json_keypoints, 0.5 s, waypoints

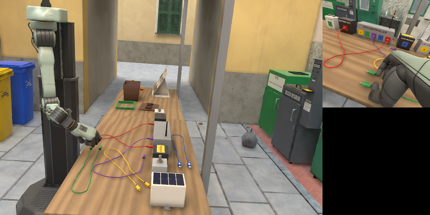R 379 351 44, -41 2 -91, 2 100 2, 10, tips 22 36 129, 24 77 131, 7 53 90, -14 49 79. Base. Camera 1723 696 697, -96 3 -29, 1 100 7
{"arm": {"points": [429.1, 347.9, 152.9, 379.2, 335.7, 43.5, 379.8, 365.8, 44.0], "thumb": [22.4, 35.5, 128.6], "index": [23.6, 76.8, 130.7], "middle": [7.5, 52.7, 89.6], "ring": [-13.6, 48.6, 79.5]}, "base": [0.0, 0.0, 0.000]}

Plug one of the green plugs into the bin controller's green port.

{"arm": {"points": [430.3, 346.5, 111.7, 381.3, 334.8, 1.8, 382.1, 364.6, 2.3], "thumb": [22.0, 35.9, 128.2], "index": [23.3, 76.5, 130.8], "middle": [7.4, 52.7, 89.9], "ring": [-13.6, 48.6, 79.6]}}
